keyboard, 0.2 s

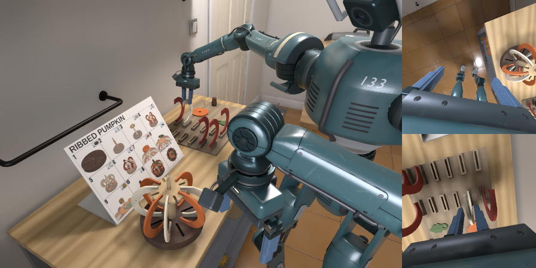R -76 574 1195, -7 99 -14, -88 0 47, 24. L 72 393 298, 0 100 0, -49 0 87, 110. Base. Camera 719, 0 54 84, 100 1 0

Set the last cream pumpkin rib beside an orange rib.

R> a1 f2 s1
